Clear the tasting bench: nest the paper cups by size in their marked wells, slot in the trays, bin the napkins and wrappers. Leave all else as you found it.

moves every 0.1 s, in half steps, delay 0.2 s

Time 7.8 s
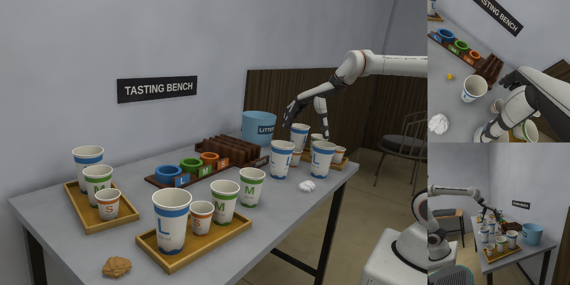C519 R595576523500600500424500565136t521485675i530648677m506649678r482650673l460647646e685517423

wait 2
Ri501500500m501500500r500485502l500497502
Ri503500500m502500500r501441491l502469509
Rm503500500r502417458l509424494
Ri502501500r503433425l510416453
Rr502472437l506450436
Rl501488453
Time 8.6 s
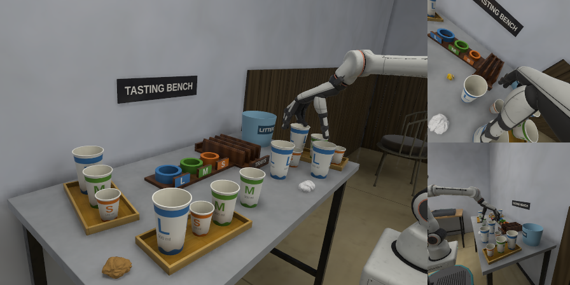C519 R595576523500600500424500565136t521485675i533649677m509649678r484561626l468566635e685517423

R500500500r501500493l500502481
Rr500500497l501501494
R502496501l501500497
R502490501l501501498e500490500
R500480500e500480500
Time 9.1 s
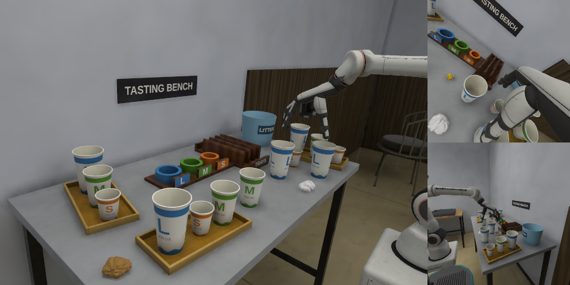C519 R595576523500600500424500565136t521484675i533648677m509649678r486557594l470555586e685517423

R500472500e500472500
R500466500e500466500
R502456501e500460500
R502448501e500458500
R501450498e500458500
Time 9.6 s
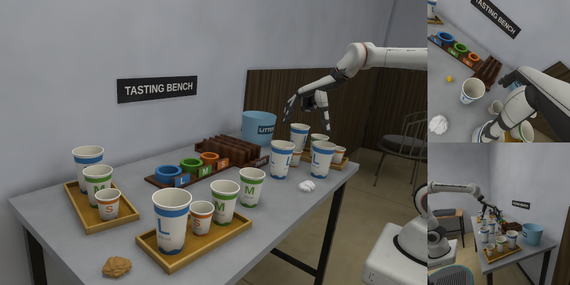C519 R595567523500600500424500565136t521484675i533648677m509649678r486557593l470556585e685509423

R501454498e500458500
R500458500e500458500
R502458501e500458500
R500458500e500458500
R500456500e500458500
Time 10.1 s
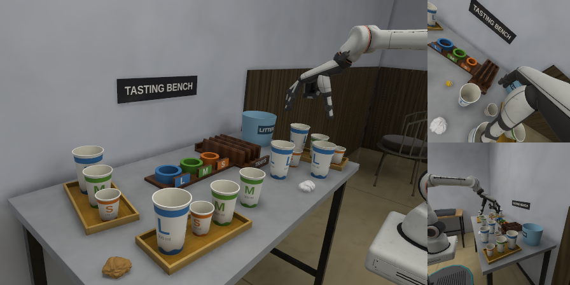C519 R595555523500600500424500565136t521484675i533648677m509649678r486557593l470556585e685498423

R500460500e500458500
R502460501e500458500
R502460501e500458500
R502456501e500458500
R501458498e500458500
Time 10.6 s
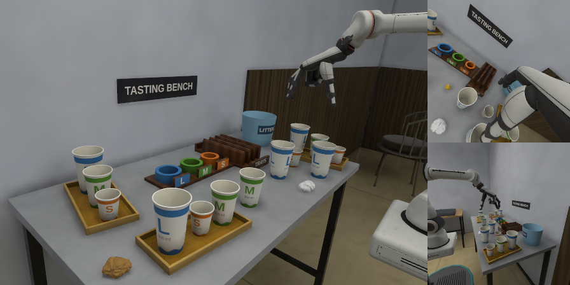C519 R595543523500600500424500565136t521484675i533648677m509649678r486557593l470556585e685486423

R501458498e500458500
R500456500e500458500
R502458501e500458500
R502456501e500458500
R500460500e500458500
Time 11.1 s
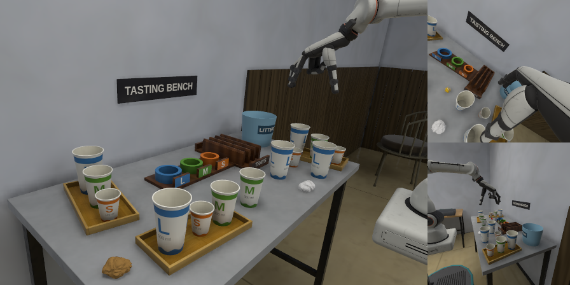C519 R595532523500600500424500565136t521484675i533648677m509649678r486557593l470556585e685475423

R500458500e500458500
R500456500e500458500
R502458501e500460500
R502460501e500460500
R502460501e500460500
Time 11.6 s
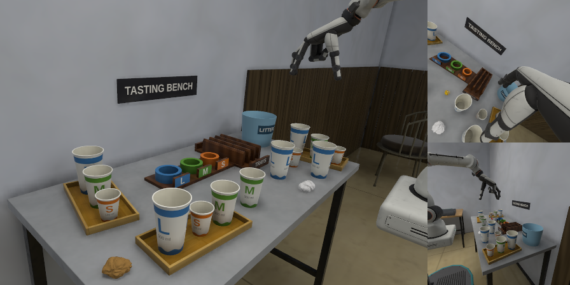C519 R595520523500600501424500565136t521484675i533648677m509649678r486557593l470556585e685464423

R500460500e500460500
R501464498e500460500
R501470498e501460498
R502478501e501468498
R502486501e500482500
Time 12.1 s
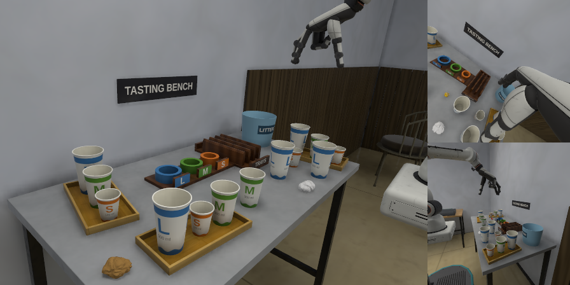C519 R595511523500600500424500565136t521484675i533648677m509649678r486557593l470556585e685453423

hold
hold
hold
B503504500
B510514500
B518526500
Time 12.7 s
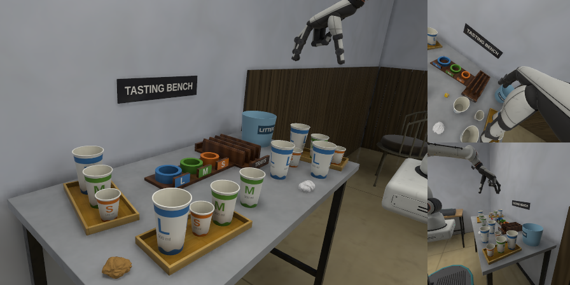C519 R595509523500600500424500565136t521484675i533648677m509649678r486557593l470556585e684450423

B525536499
B530543499
B533547499
B535550499
B534550499
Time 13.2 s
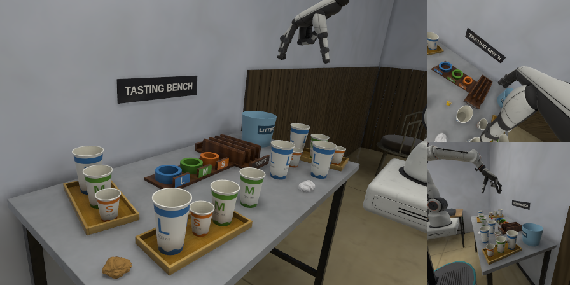C519 R572509517500600500424500565136t521484675i533648677m509649678r486557593l470556585e661450417

B532547500
B528541500
B522532499
B515521499
B507510500
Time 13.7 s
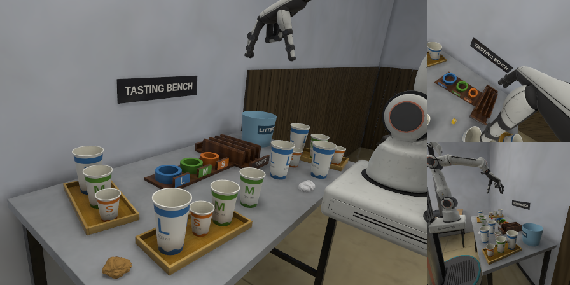C519 R545509511500600501424500565136t521484675i533648677m509649678r486557593l470556585e634450410

hold
hold
hold
hold
hold
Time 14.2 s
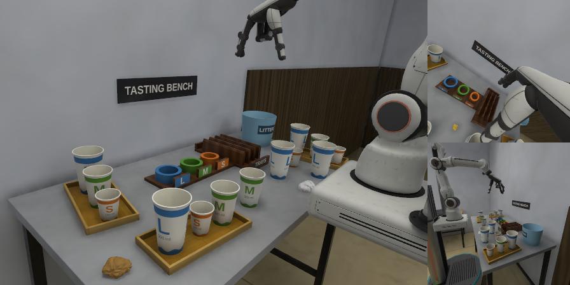C519 R541509510500600500424500565136t521484675i533648677m509649678r486557593l470556585e631450409

hold
R511508510t500502501i501498501m500498500
R522520524500502500500t500505501i501495501m500495500
R538538542500506500500t500506501m500495500
R552550555500506500500t500505501i500497500m500495500
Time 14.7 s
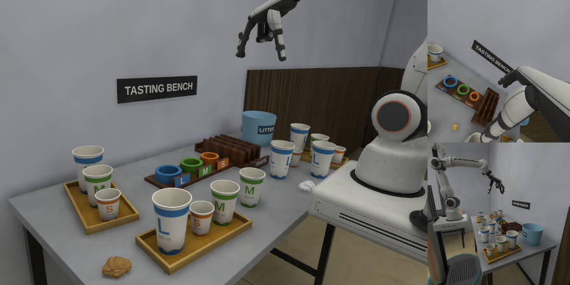C519 R543511512500600501425500566136t521486676i534645678m509647678r486557593l470556585e630450409

R560556561500506500500t500508502i499498500r500500499l500500499
R561558564500508500500t500500501i500499499r500500501l500499500
R562558566500508500500t500503501i500498500m500497500r500501500l500500499
R563558564503508499500t500511502i500494501m500492500r500501497l501501497
R561558564503508499500t500498499i500501500m500499500r500501500l501500500
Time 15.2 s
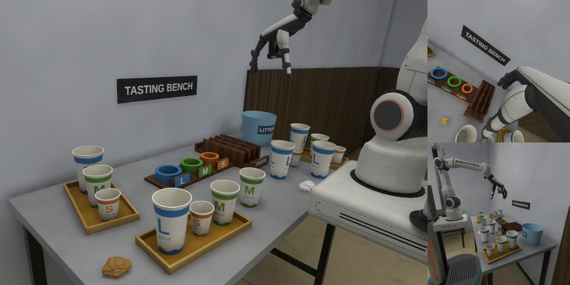C519 R558526528500600499429500570127t522493677i534640678m509641678r486557594l469555585e623449415

R563560564503508499500t500494498m500503500r500500501
R561558564503506499500t500492498
R561558564503506499500
R560558565503508499500
R562560566501508498500
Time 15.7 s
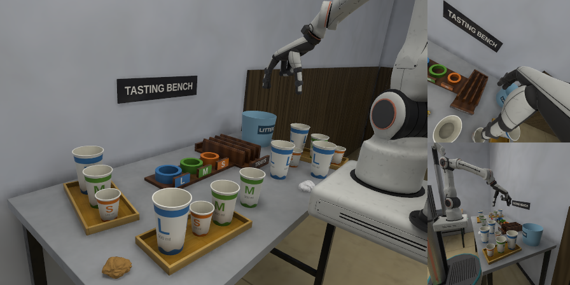C519 R575542546499600500433500574128t521491677i534641678m509641678r486557593l470555584e619448428

R561558564501508498500
R561558564503508499500
R559556563503508499500
R559558563503508499500
R557558562503506499500
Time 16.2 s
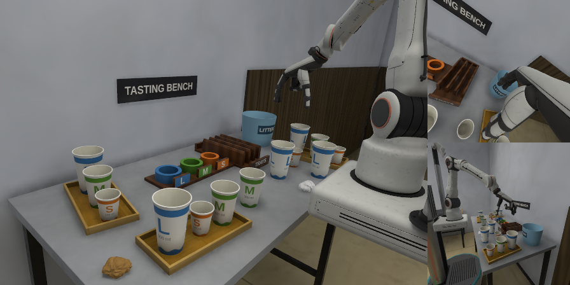C519 R591559564500600499439501579128t521491677i534641678m509641678r486557593l470555584e619452448

R558558565503506499500
R558558565503508499500
R552556555504508500500
R535546538
R520532523503502497500
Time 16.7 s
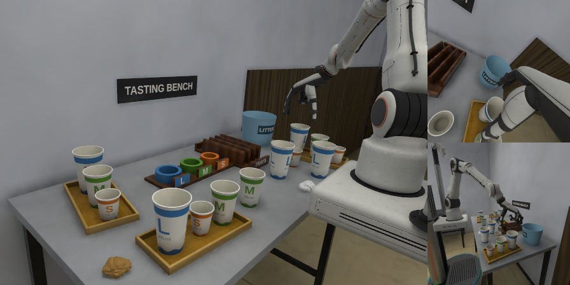C519 R607575581499600498444501583128t522491677i534641678m509641678r486557593l470555584e623460468

R507514510
hold
hold
hold
hold
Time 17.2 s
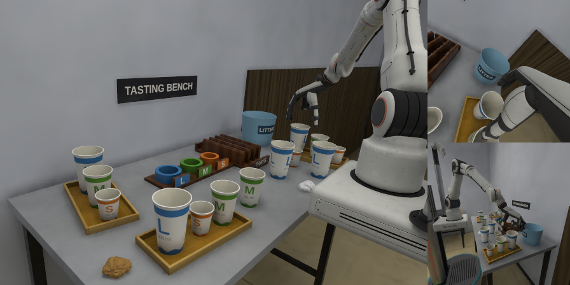C519 R610579584500600500445500583128t522491677i534641678m509641678r486557593l470555584e624462472

hold
R500496496
hold
hold
R499498497
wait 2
R501514503t500505500i500494500m500494500
R502532505t500511500i500489500m500489500
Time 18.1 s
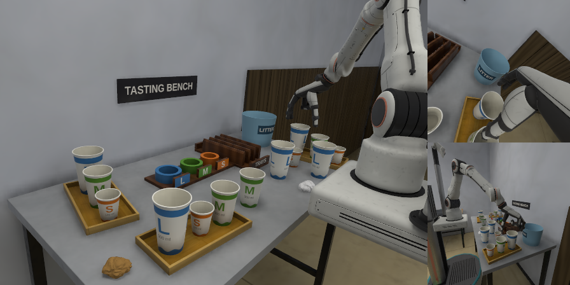C519 R609579584500600500445500583128t522491677i534641678m509641678r486557593l470555584e624462472

R500536504t500511500i500488500m500488500
R500526500t500510500i500488500m500488500
R499514497t500510500i500488500m500488500
Rt500510500i500489500m500488500
Rt500509500i500495500m500495500
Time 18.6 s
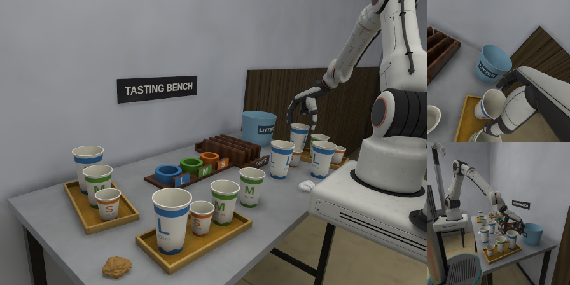C519 R610587585500600499444501583097t522506677i534624678m509625678r486557593l470555584e624465476

Rt500498500i500499500
Rt500500499i500499500m500499500r500500498l500500498
R499494497m500499500r500500496l500500497
R499482497t500503500i500497500m500498500r500500496l501500496
R499462497t500504501i500496500m500497500r500501496l501501497
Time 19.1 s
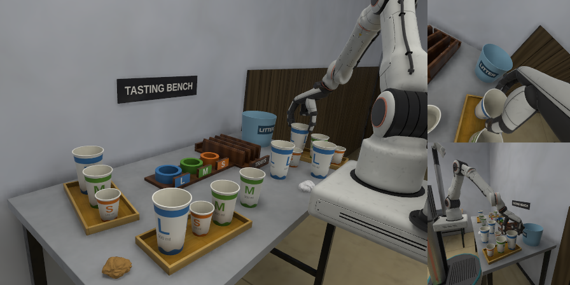C519 R610587585500600500445500583085t522511677i534618678m509617678r486557592l470555583e624465476

R491434491500496500500r500501497l500501497
R477418483500490500500t500504500l500501498
R455424468500488500500r500501498
R433442454499488502500
R417462442497488501500
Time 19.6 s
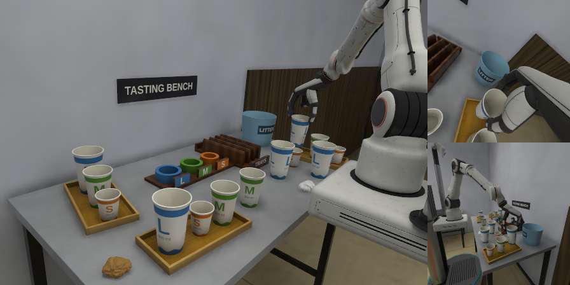C519 R606572583500600501441500581082t522512677i534616678m509615678r486558587l469557579e622459467

R413478440498488499500
R411488439500488500500
R410492438499488502500
R412492437497488501500t500504500i500497500m500498500
R411492439497488501500
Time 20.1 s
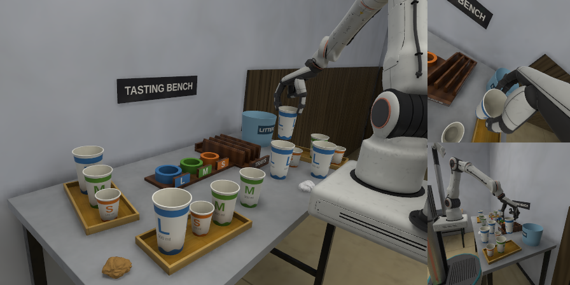C519 R584565568500600501433500574081t522513677i534616678m509615678r486559586l470557578e616453454

R411492439499488502500
R410494438499488502500
R412494437499488502500
R413492440499488502500
R413492440499488502500
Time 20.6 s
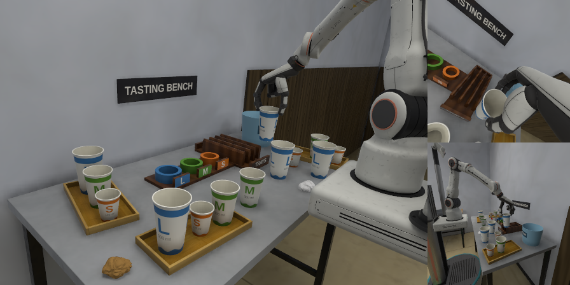C519 R560563551501600501425500566080t521513677i534615678m509614678r486559586l470557578e613451445

R411492439499488502500t501504500i499497500m500498500
R414492438499488502500
R412492437499488502500
R413492440499488502500
R412492442498488504500
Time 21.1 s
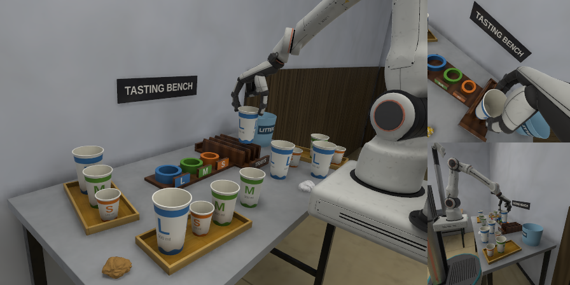C519 R536562535501600501418500557079t522514677i533614678m509613678r486559586l470557578e610450440

R413492440498488504500
R415492441499488502500
R413492440499488502500
R415492441499488502500
R413492440499488502500t500505500i500497500
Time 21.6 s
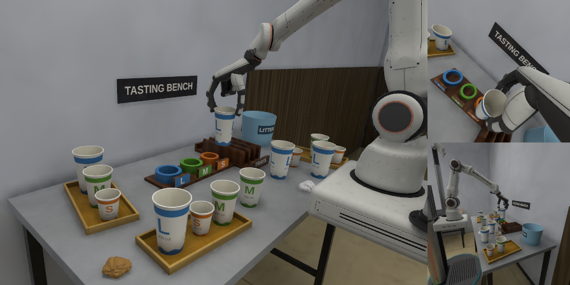C519 R512560518501600501412501548078t522514677i533614678m509613678r486559586l470557578e605451439

R414492443498488504500
R411494439498488504500
R415496441499488502500
R415504441499488502500
R419518442498488504500
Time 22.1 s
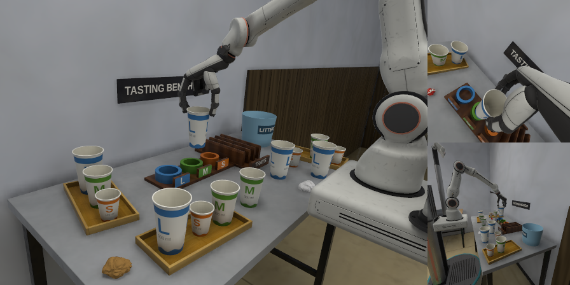C519 R488559502501600500407501537077t522515677i533614678m509613678r486559586l470557578e596453440

R437546455500490504500t500503500
R459566470500490504500r500500501
R483562485l501500501
R497544497498496504500t500502500
R504520502i500498500r500500501
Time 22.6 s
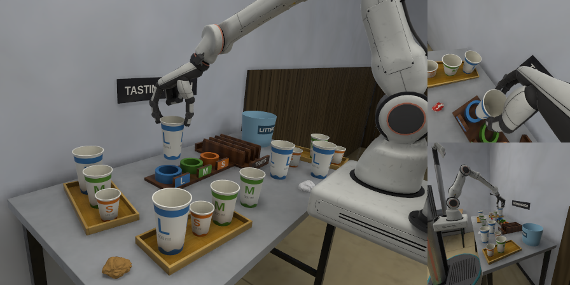C519 R470570490501600500404501528077t522515677i533613678m509613678r486558587l470557578e583458443

Rt499501500i500499500r500499502l500499501
R504498502l500499502
Rr499500502
R502500501t500502500
R499508502495500497500t501502500r500500501
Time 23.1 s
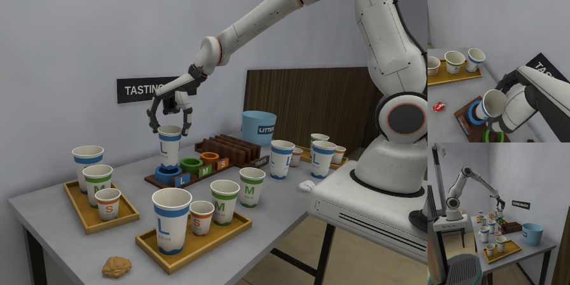C519 R470574490500600500404500526077t521514677i534613678m509613678r486558589l470556581e583459444

R497520503489500495500
R498534504491500496500
R502540501
R504534500
R503524499
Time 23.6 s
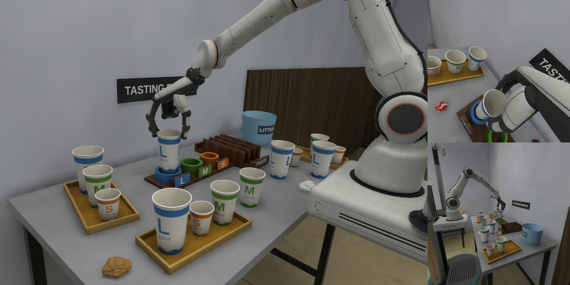C519 R469580490503600494404504526077t521514677i534613678m509613678r486558590l470556581e578462448

R503512499
hold
hold
hold
hold
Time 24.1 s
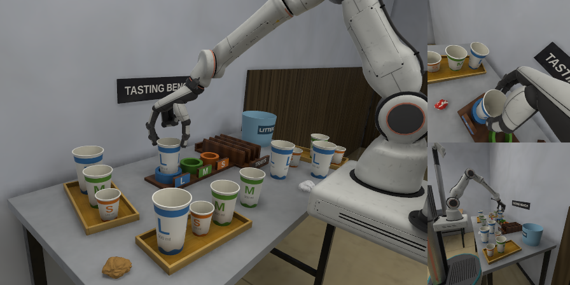C519 R469585490503600494404504526077t522514677i534613678m509613678r486558590l470556581e577463448

R504498502
R505498503
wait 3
R503500499t500501500
R503502499t499500500i500499500
R503500499t500499500i500501500m500501500
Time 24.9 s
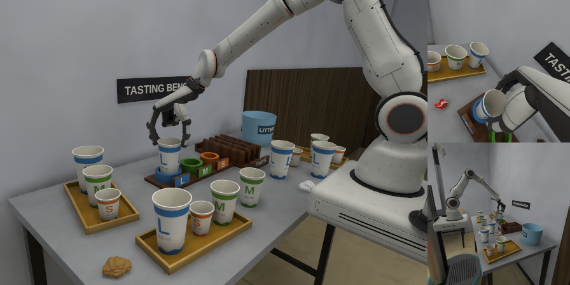C519 R470585490502600494404504526077t522514677i534613678m509613678r486558590l470556581e577463448

R503492499t500498500i500502500m500502500
R502478496t500497500i500503500m500503500
R497468488500498500500t500497500i500503500m500504500
R484470459500486500500t500492500i500510500m500511500r500500501l500500501
R468476430502472501500t500488500i500515500m500515500r500500503l500500502
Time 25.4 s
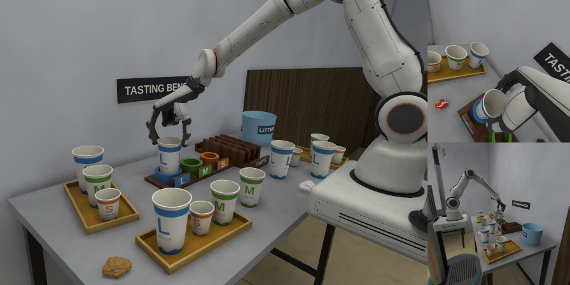C519 R470582489502600494404504526083t521511677i534616678m509615678r486558590l470556581e578462447

R459484413502466501500t500488500i500514500m500515500l500500502
R457490407502464501500t500495500l501500502
R458496405501464503500r500500501
R459498404499464502500
R459498404498464504500
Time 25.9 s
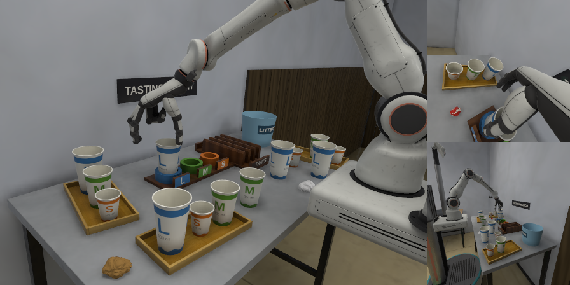C519 R459578467503600498400503496113t521499677i534633679m509634678r486558593l470556584e574463442

R458498405498464504500
R458500405498464504500
R458502405498464504500
R460512406498464504500
R461524413498466504500
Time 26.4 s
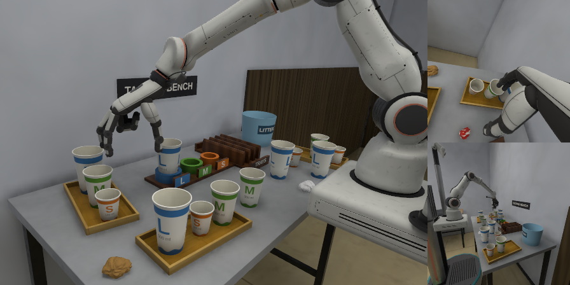C519 R447578441503600500407502463113t521499677i534633679m509634678r486558593l470556584e565468437

R470548431498466504500
R482566454498468504500
R492562479497478503500
R501544494497488503500
R504520502
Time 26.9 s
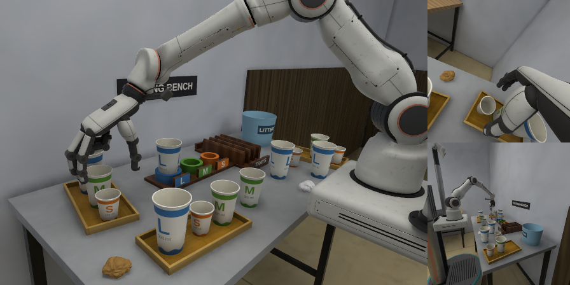C519 R439591425501600501422502437113t521499677i534633679m509634678r486558593l470556584e552480435

R504506502
R502500501499500502500
hold
hold
R504514502t500501500i500499500m500498500
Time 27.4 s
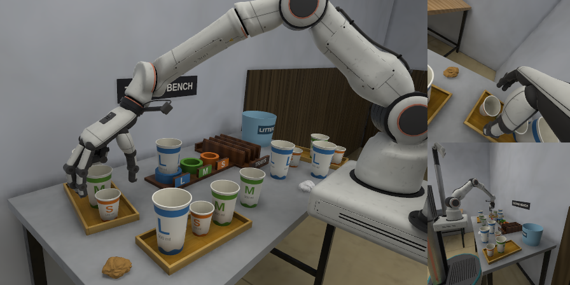C519 R439594425500600500423500436113t521499677i534633679m509634678r486558593l470556584e551481436

R506530501t500507500i500494500m500492500
R506534501t500510500i500490500m500489500
R504524502t500510500i500490500m500488500
R502514501t500510500i500490500m500488500
Rt500509500i500490500m500488500
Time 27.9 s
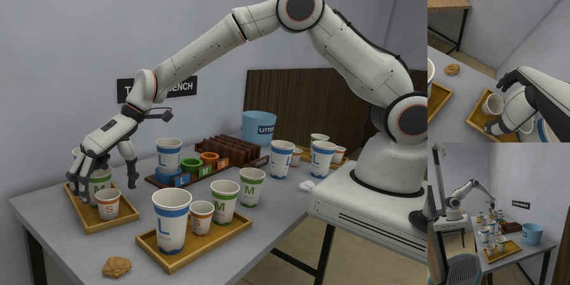C519 R440600425500600500423500436096t521507677i534625679m509624678r486558593l470556584e549484436

Rt500509500i500490500m500488500
Rt500509500i500489500m500488500
Rt500509500i500489500m500494500
R503494499t500510500i500494500m500496500
R503480499t500500499i500498499m500497499
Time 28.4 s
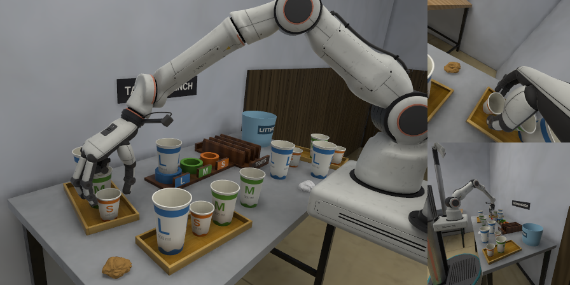C519 R440602425500600500423500436063t521522677i534608679m508605678r486558593l470556584e549484436

R507464503500502500500t500500499i500498499m500495499r500500497l500500498
R530448516500510500500t500502499i500496499m500494499r500500496l500500496
R556442531500518500500t500504500i500497500m500496500r500500496
R578452541500524500500r500501496l501501497
R591474547501524498500
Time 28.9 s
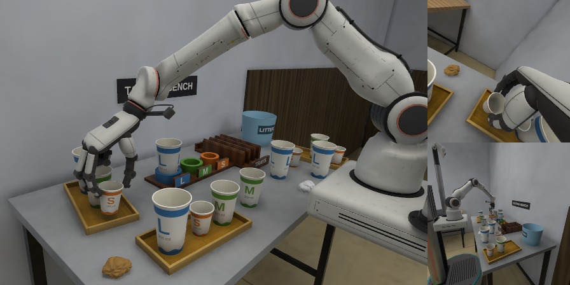C519 R444593427500600500420500440056t521524676i534602678m508601678r486558590l470556581e557475436

R597490552501524498500l500501498
R599496553501522498500r499500499
R600498551501522498500
R600498551500524496500
R597498552500524496500
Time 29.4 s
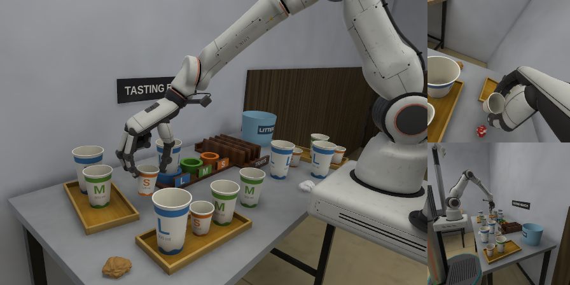C519 R470588442498600500408498461055t521525677i534601678m508601678r486558587l469557578e577460437

R596498555502522496500t500505499i500498500m500497499
R592498563502522496500
R584498572502524496500
R571500584501524498500
R558500593501522498500
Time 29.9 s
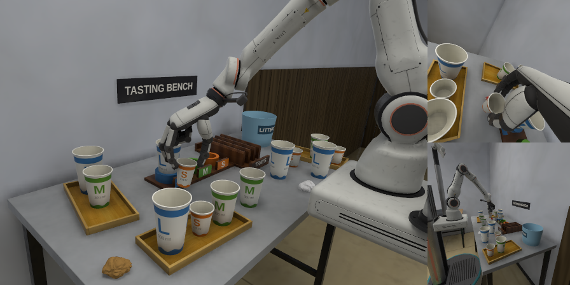C519 R492587456499600500402499481053t521525676i534601678m508600678r486558587l469557578e594453437

R541500601500522496500
R525498604500524496500
R516500609502524496500
R512500607503524497500
R509498610503524499500
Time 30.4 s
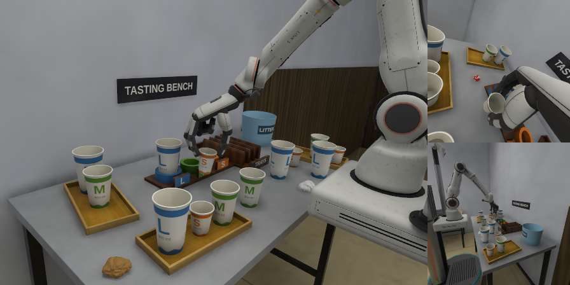C519 R503587482499600499400499503053t521526676i534600678m508600678r486558587l469557578e597453443

R506496611503524499500
R506498611503524499500
R507498609503524499500
R508500607503524499500
R507504600504522502500
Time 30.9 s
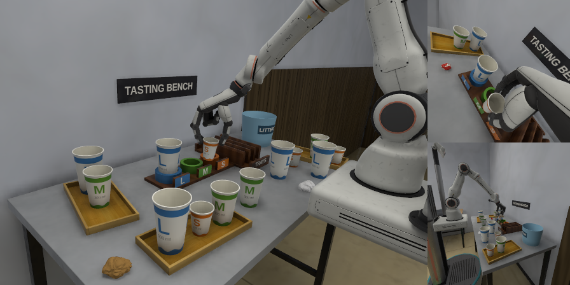C519 R505587512500600499403500525052t521526676i534600678m508600678r486558587l469557578e593457453

R505510571504516502500
R503512541503510499500
R501508518
hold
hold
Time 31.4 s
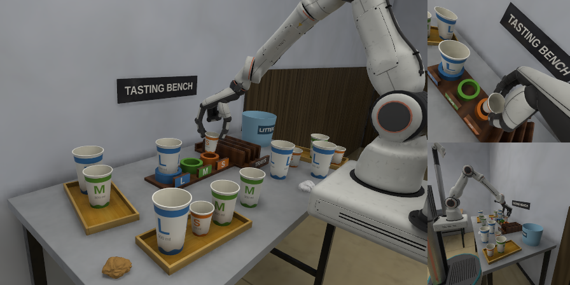C519 R506589531500600499408501539052t521526676i534600678m508600678r486558587l469557578e590461461

hold
R503500499502500501500
R501500498
R496506498496500494500
R494516499493500486500
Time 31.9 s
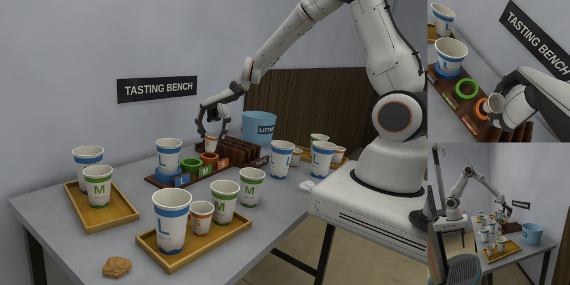C519 R506589531500600500408500539052t521526676i534600678m508600678r486558587l469557578e590461461

R496534500492500488500
R498542499496500494500
R501538498499500497500
R501526498
R500512500
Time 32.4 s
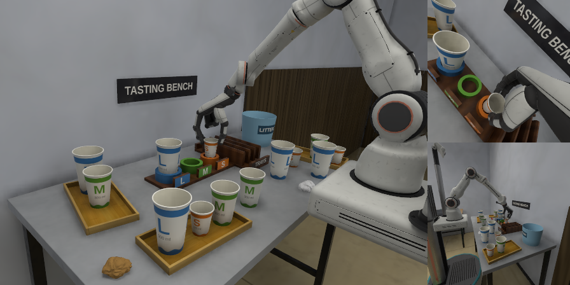C519 R505597531509600495408510539052t521526676i534600678m508600678r486558587l469557578e584466465

hold
R503498499
hold
Rt500502500
R500502500t500501500m500499500
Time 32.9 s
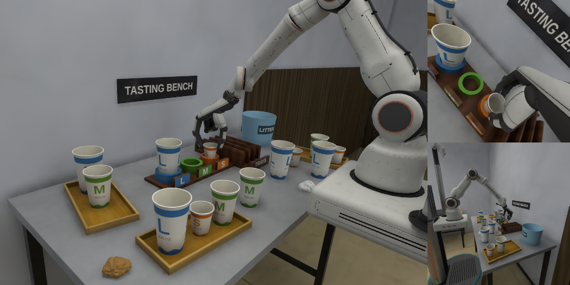C519 R505600531508600495408510539052t521527676i534600678m508600678r486558587l469557578e584467466

R500504500t500499500i500501500m500501500
R501500498t500499500i500502500m500502500
R503490499t500498500i500503500m500502500
R503478499t500497500i500503500m500503500
R503464499t500494500i500507500m500507500r500500501l500500501
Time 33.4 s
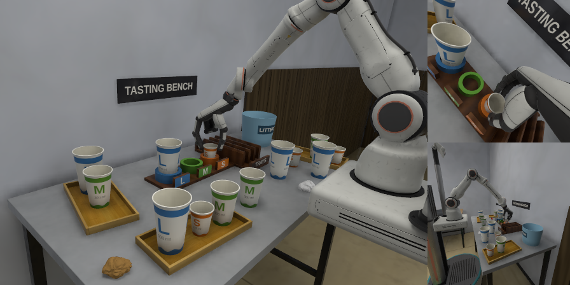C519 R505600531508600495408510539055t521525676i534601678m508601678r486558587l469557578e584467466

R511438496500502500500t500490500i500513500m500514500r500500503l500500502
R525418494501506503500t500486500i500517500m500517500r500498504l500500502
R552422487501506503500t500483501i500517500m500518500r500499504l501500502
R577442481501506503500t500482501i500517500m500517500r500500503l501500502
R592464479501506503500t501483500i500516500m500517500r500500503l501500502
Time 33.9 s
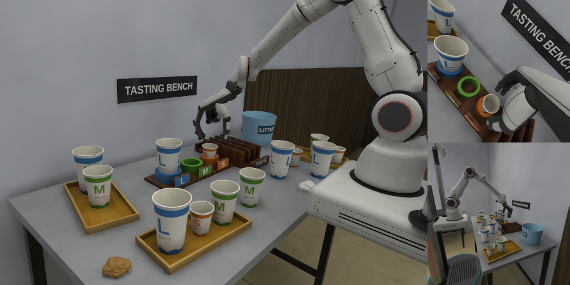C519 R509585530506600496409507542086t521511676i534619678m509619678r486557590l469557580e593459457

R600482476500506500500t501487499i500512500m500514499r500500502l500500502
R604492475500506500500t500494500i500508500l500499502
R604496475500506500500t499500500m500503500
R605498474500506500500t500502500l501499501
R605500474500506500500
